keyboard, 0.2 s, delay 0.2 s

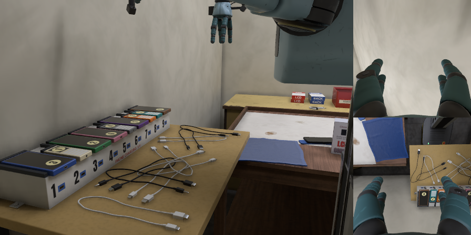R 173 -10 1185, 0 100 0, -37 0 -93, 112, tips 19 -66 131, 19 66 131, -19 66 131, -19 -66 131. L -171 -146 919, -49 13 86, -87 -7 -49, 112, tips 19 66 131, 19 -66 131, -19 -66 131, -19 66 131. Base. Camera 1199, 0 24 97, 100 1 0

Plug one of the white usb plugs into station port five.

R> s1 L> d32 f57 s62 k11 q7 l16
